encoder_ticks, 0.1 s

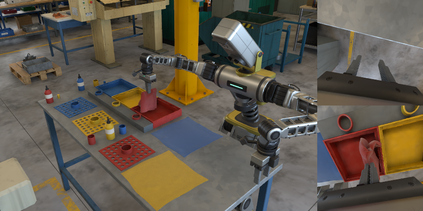R joints 118 103 -99 109 -90 110 -173, 279 -509 150, 0 0 -100, -3 -100 0, 3. L joints 112 65 -107 93 -81 92 -64, 451 368 142, 0 0 -100, -100 3 0, 51. Torso joints 375. Base. Camera 1264 751 904, -57 -67 -47, -75 66 -4
3394,3225,921,3285,1022,3295,83,3,3322,2784,826,3109,1132,3095,1318,51,375,0,0,2048

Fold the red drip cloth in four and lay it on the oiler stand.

3363,3234,923,3307,1022,3267,96,5,3323,2784,826,3109,1132,3096,1317,51,374,0,0,2048
